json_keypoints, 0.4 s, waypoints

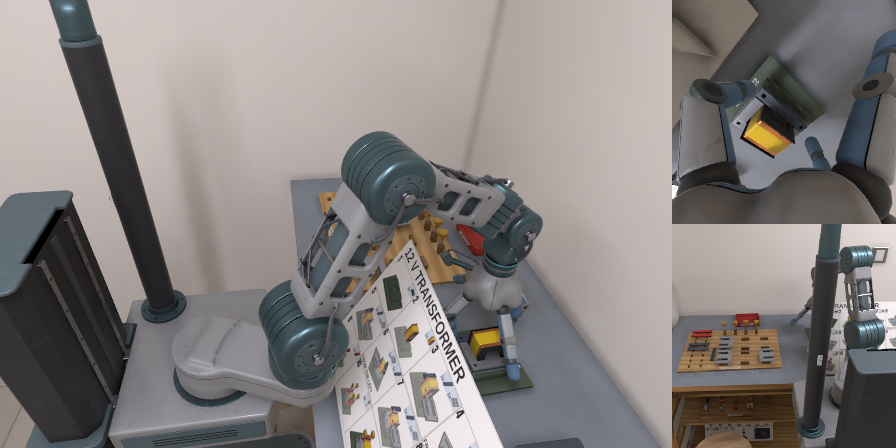R 577 26 72, 1 -1 -100, 100 3 1, 100, tips 0 -60 157, 124 0 138, 0 60 157, -124 0 138. Base. Camera 186 -508 764, 13 79 -60, 99 -15 2
{"arm": {"points": [575.3, 27.7, 192.1, 517.0, 24.2, 71.2, 637.2, 28.3, 72.9], "thumb": [0.0, -59.6, 157.3], "index": [124.0, 0.0, 138.2], "middle": [0.0, 59.7, 157.1], "ring": [-123.6, 0.0, 138.5]}, "base": [0.0, 0.0, 0.000]}

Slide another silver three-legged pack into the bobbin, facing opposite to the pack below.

{"arm": {"points": [512.7, 121.7, 228.9, 453.0, 114.9, 108.8, 573.8, 118.1, 109.3], "thumb": [0.0, -59.8, 157.3], "index": [124.0, 0.0, 138.4], "middle": [0.0, 60.0, 157.1], "ring": [-123.2, 0.0, 138.5]}, "base": [0.1, 0.0, 0.000]}
